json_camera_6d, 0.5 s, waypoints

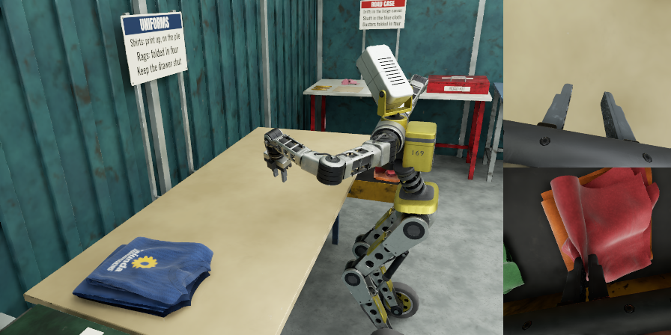R 804 -9 2297, 5 93 37, 40 -36 84, 5. L 118 36 1669, 16 72 68, 67 43 -61, 39. Base. Camera 1620, -5 -93 -37
{"right": {"position": [0.804, -0.009, 2.297], "rotation": [-0.915, -0.109, 0.388, 0.400, -0.360, 0.843], "gripper": 0.005}, "left": {"position": [0.118, 0.036, 1.669], "rotation": [0.727, -0.550, 0.412, 0.669, 0.430, -0.607], "gripper": 0.039}, "base": [0.000, 0.000, 0.000]}

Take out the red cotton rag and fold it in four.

{"right": {"position": [0.808, -0.028, 2.296], "rotation": [-0.915, -0.109, 0.388, 0.400, -0.361, 0.842], "gripper": 0.006}, "left": {"position": [0.118, 0.037, 1.668], "rotation": [0.727, -0.550, 0.412, 0.669, 0.430, -0.606], "gripper": 0.039}, "base": [0.000, 0.000, 0.000]}
